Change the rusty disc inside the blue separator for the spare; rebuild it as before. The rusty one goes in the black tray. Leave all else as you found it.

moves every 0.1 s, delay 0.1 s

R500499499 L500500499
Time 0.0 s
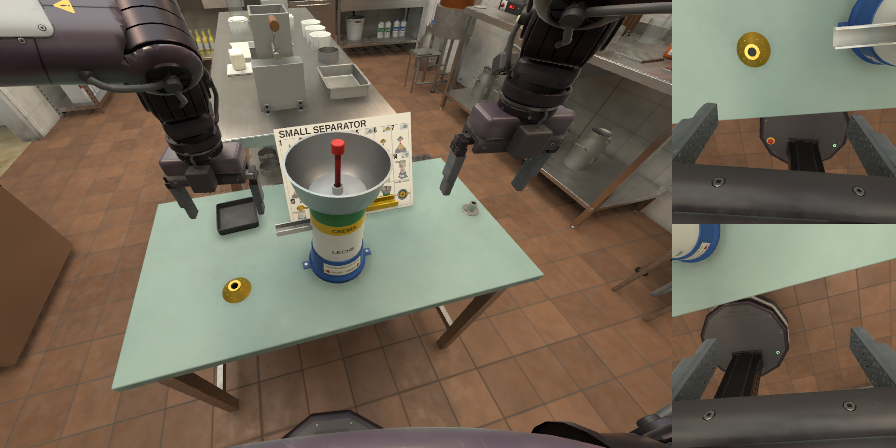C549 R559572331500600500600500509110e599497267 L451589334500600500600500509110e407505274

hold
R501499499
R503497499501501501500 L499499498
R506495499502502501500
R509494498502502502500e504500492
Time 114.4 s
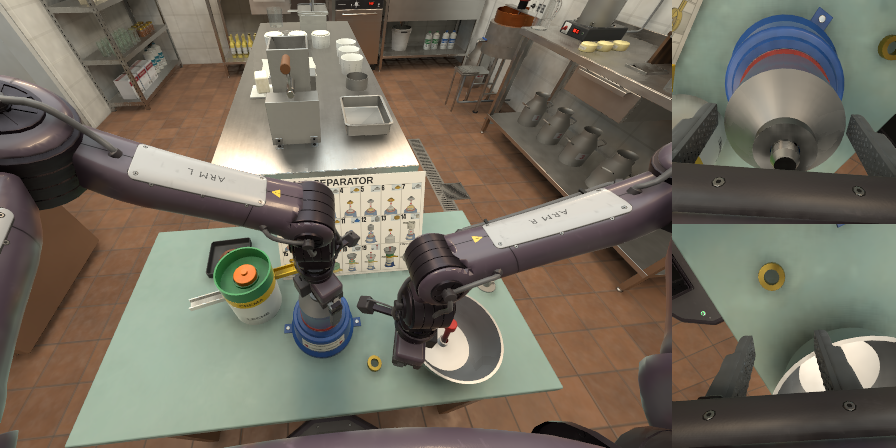C549 R534651293500600500524500597050e598545301 L492639316500600500557500418110e429532299

L499466499500500500460
R499500499 L498467499500500500460e496481492
R496503499 L492472502
R493507499 L483478505500500499500
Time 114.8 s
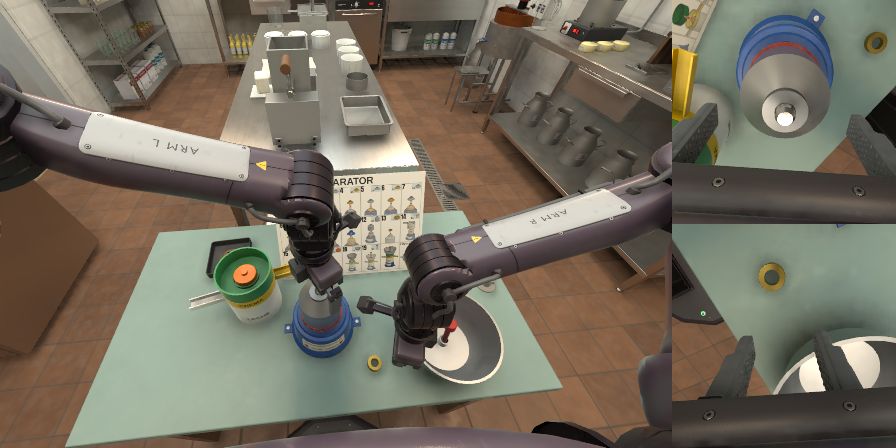C549 R534651293500600500524500597050e597546302 L490625317500600501557500418100e426524296

R487514499 L470486509501501495460
R482520498 L459491513503502491462
R480523497 L453496512505503488500e439506469
R482523497 L452499510506504485500e437512460
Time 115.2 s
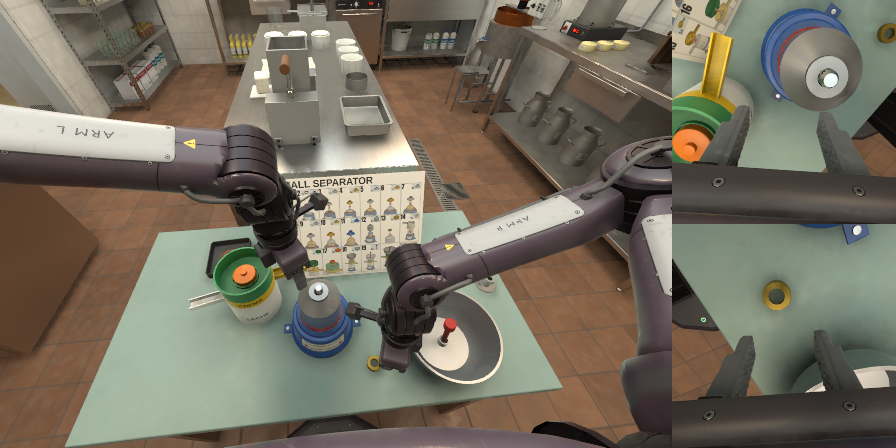C549 R527660293500600500524500597050e588552307 L474621322513599505554497416048e405524285

R489518497 L453502507507504484500e440520454
R496511498 L454504506508504484500e444529449
R499505499 L455507505508504484500e452538447
L455510503507504484500e462537447
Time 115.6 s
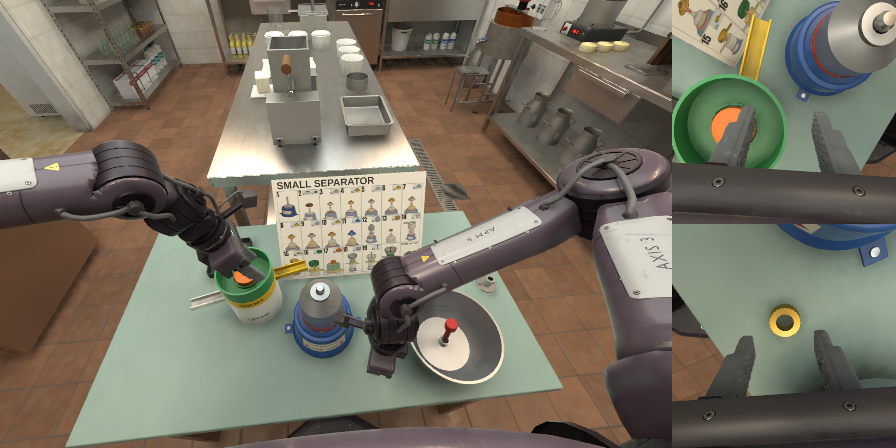C549 R524665292500600500524500597050e585556309 L454623325537592514547494412048e380536263

L455513501508504484500e473536449
L455514500508504485500e482530456
L456517498508504485500e488525463
L459519496509503484500
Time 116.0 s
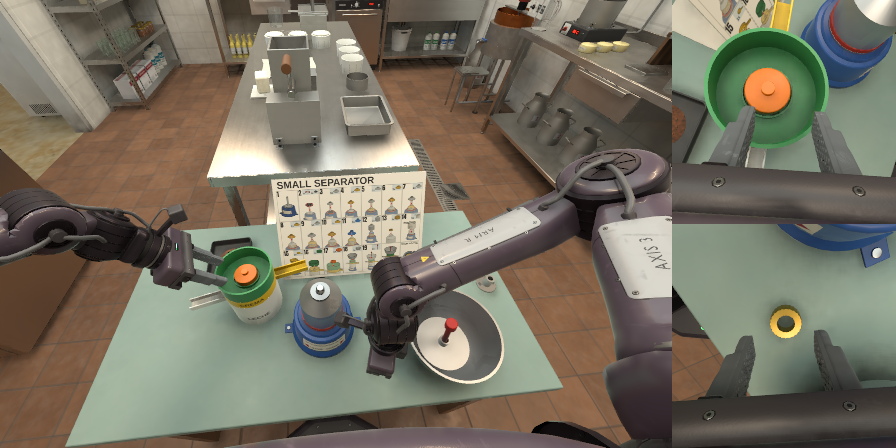C549 R525665293500600500524500597050e585556309 L434629326559578521540494409048e371549242

L463524495509503484500
L467527495509503485500
L477531495509502487500
L489532497508502489500
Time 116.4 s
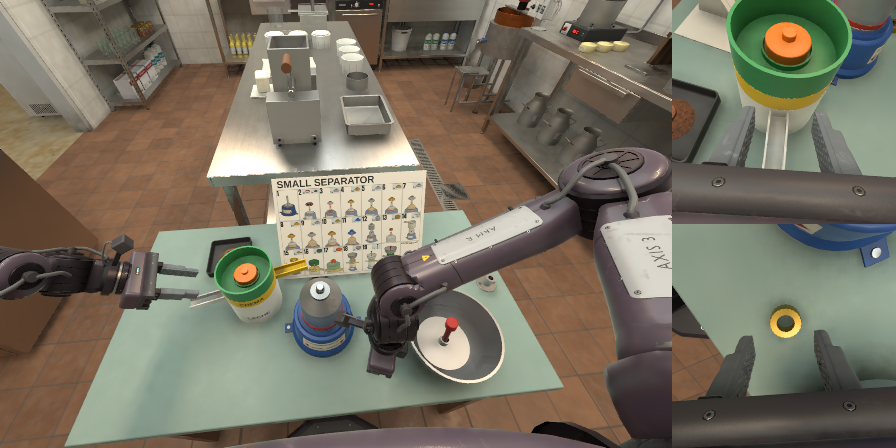C549 R525665293500600500524500597050e585556309 L420641324576559528536498407048e371554238

L499524499505501492500
L505513501503500495500
L506505500502500497500
hold
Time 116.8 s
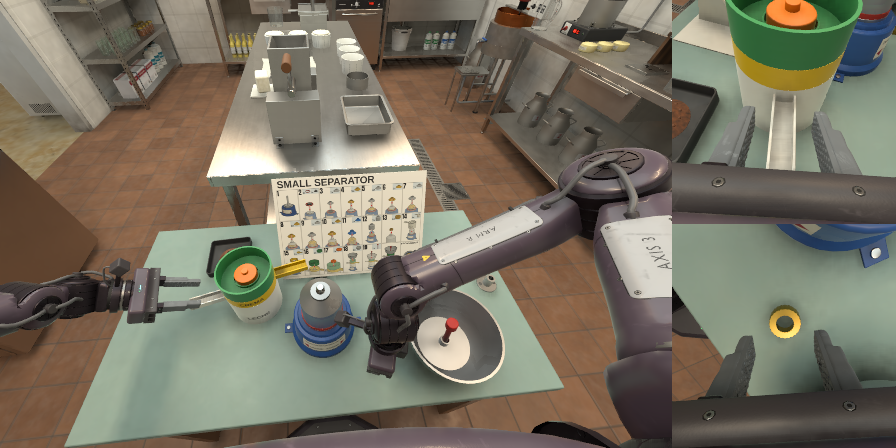C549 R525665293500600500524500597050e585556309 L420649324581550529534500406048e372557242

hold
hold
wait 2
R502500500 L502498499
L503498499
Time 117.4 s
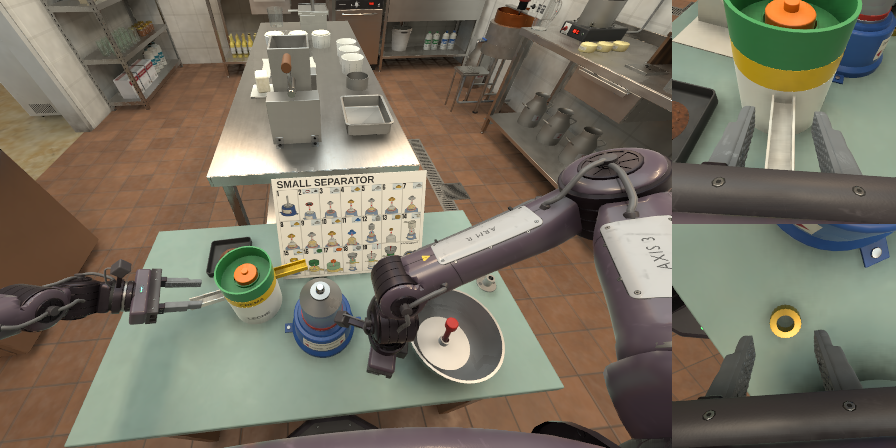C549 R525665293500600500524500597050e585556309 L420649324582550529534500406048e372558243

hold
hold
hold
R501504499
R501510499e497505501
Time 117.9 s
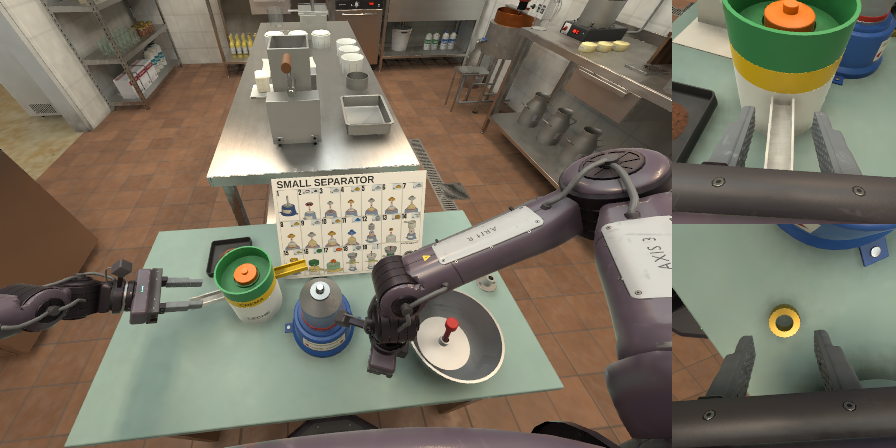C549 R525665293500600500524500597050e585556309 L421649324582550529534500406048e372558243

R501517499e495509501 Le501501500
R501522500e497517499
R501523500e502524496
R501519499 L501498500
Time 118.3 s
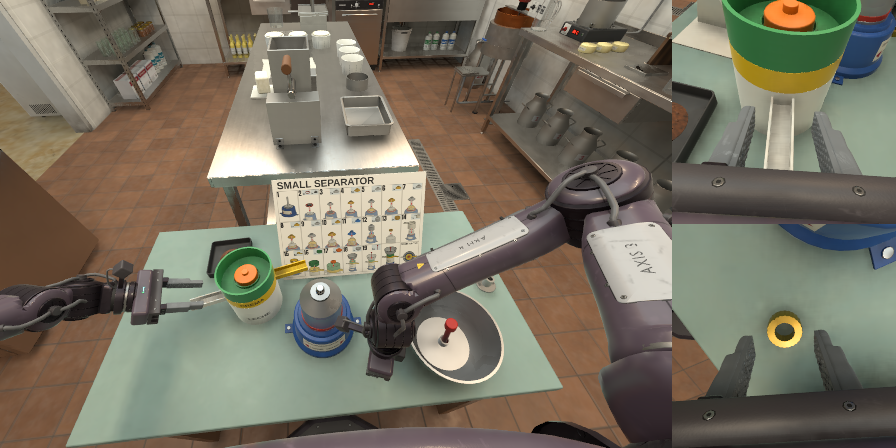C549 R525674293500600500524500597050e585564309 L420650324582550529534500406048e372559243

R501513499
R501507499
R501503499
hold
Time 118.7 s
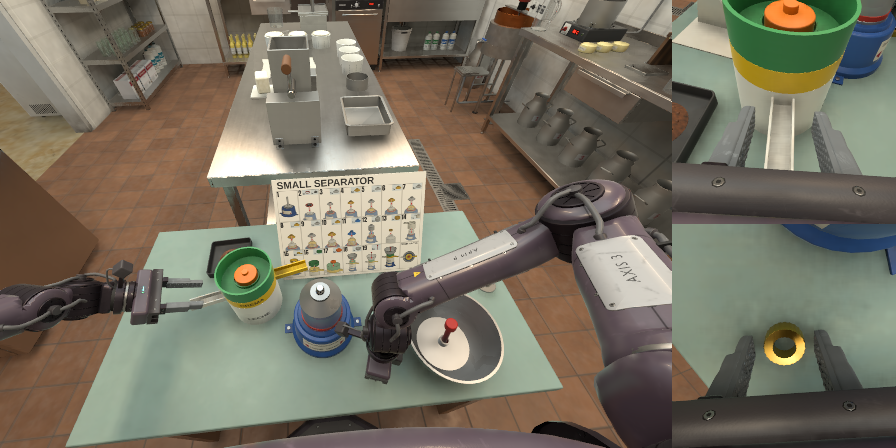C549 R525679293500600500524500597050e584567308 L420649324582550529534500406048e372559242

hold
R501499500500500500460
R501500500500500500460
R500500499500500500460
hold
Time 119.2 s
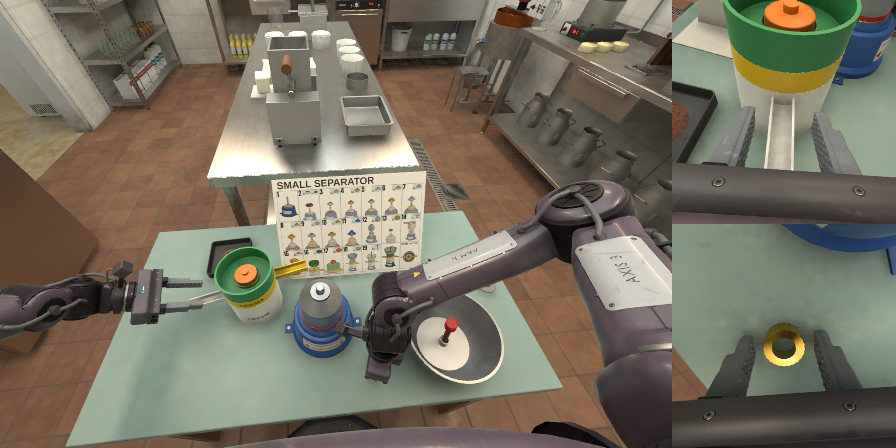C549 R525679293500600500524500597049e584567308 L420649324582550529534500406048e372559243

R501499499500500500466
hold
hold
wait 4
R501493500
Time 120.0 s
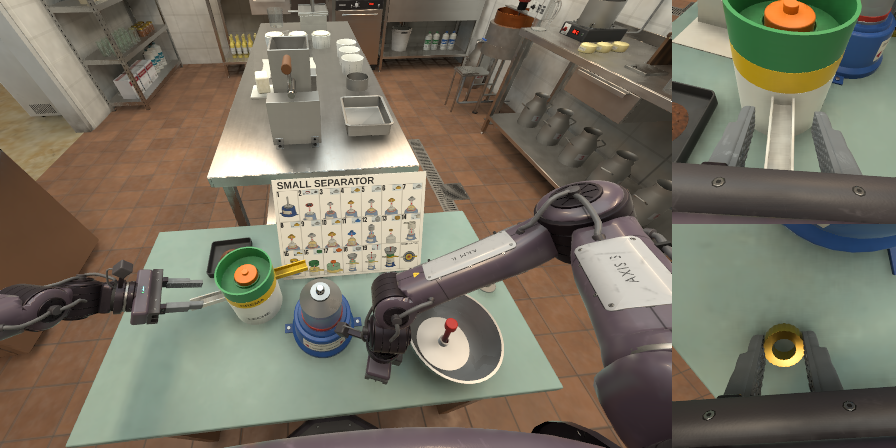C549 R525679293500600500524500597031e584567308 L420649324582550529534500406048e372559243

R500484500500498500500
R500471499500489500500
R499462500500478500500
R498461502500463500500e498468503
